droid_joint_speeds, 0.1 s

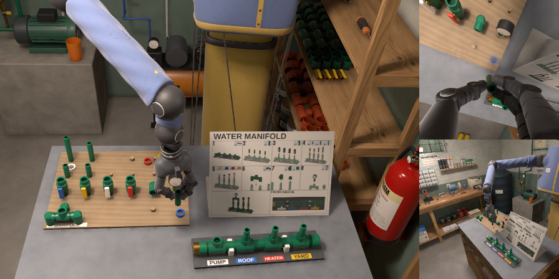R joints 92 31 -114 89 -64 5 31, 816 -171 996, -3 7 -100, -46 89 7, 7, tips 0 -15 176, 15 15 177, -15 15 178. Torso joints 914. Base. Camera 1747 -44 2092, -73 -3 -68, -8 100 5

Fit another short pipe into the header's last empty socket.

[-0.08, -0.41, 0.08, -0.49, -0.05, 0.12, -0.03, 1.00, 0.000, -0.011, 0.000, 0.000, 0.010, 0.001, 0.000, 0.000, 0.000, 0.000, 0.000, 0.000, 0.00]
